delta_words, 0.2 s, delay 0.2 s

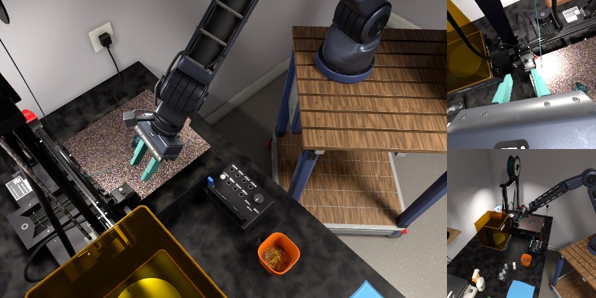R -189 744 422, -50 79 -37, -58 1 81, 40. Camera 1035, 0 84 54, 100 0 0

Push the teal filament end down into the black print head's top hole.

R left 49 up 7 away 15 tipaway 9 cw 6 tipright 13
